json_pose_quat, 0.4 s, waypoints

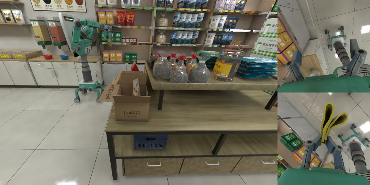R 523 -154 381, 34 17 -93, -82 -44 -38, 9. L 495 188 349, 0 0 -100, 0 -100 0, 116. Base. Camera 937 -2268 533, 5 88 -47, 100 -4 3
{"right": {"position": [0.523, -0.154, 0.381], "rotation": [0.164, -0.841, 0.505, -0.101], "gripper": 0.009}, "left": {"position": [0.495, 0.188, 0.349], "rotation": [0.001, -1.000, 0.000, 0.001], "gripper": 0.116}, "base": [0.000, 0.000, 0.000]}

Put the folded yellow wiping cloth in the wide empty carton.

{"right": {"position": [0.524, -0.153, 0.381], "rotation": [0.164, -0.842, 0.503, -0.101], "gripper": 0.000}, "left": {"position": [0.496, 0.188, 0.348], "rotation": [0.000, -1.000, 0.000, 0.001]}, "base": [0.128, 0.023, 0.003]}
